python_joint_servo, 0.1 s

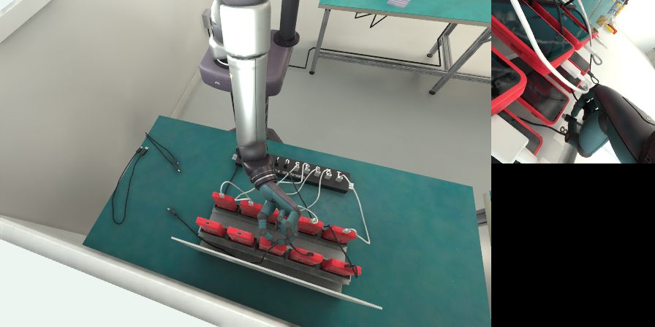R joints -29 49 -4 113 -13 -65 -88, 603 272 214, 100 1 -6, -2 99 -15, 2, tips 16 34 107, 19 56 109, 7 45 62, -10 44 56, -22 41 51. Torso joints 743. Base. Camera 678 256 754, -42 -18 -89, -28 96 -6
arm.servo_j([-0.503, 0.847, -0.073, 1.971, -0.226, -1.130, -1.532])
arm.gripper.move(0.002)
arm.move_thumb(0.016, 0.034, 0.107)
arm.move_index(0.019, 0.056, 0.109)
arm.move_middle(0.007, 0.045, 0.062)
arm.move_ring(-0.010, 0.044, 0.056)
arm.move_little(-0.022, 0.041, 0.051)
torso.move(0.743)
base.move(0.000, 0.000, 0.000)

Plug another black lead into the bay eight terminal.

arm.servo_j([-0.526, 0.841, -0.088, 1.971, -0.209, -1.104, -1.575])
arm.gripper.move(0.000)
arm.move_thumb(0.019, 0.045, 0.101)
arm.move_index(0.021, 0.044, 0.102)
arm.move_middle(0.007, 0.046, 0.062)
arm.move_ring(-0.010, 0.044, 0.055)
arm.move_little(-0.021, 0.041, 0.051)
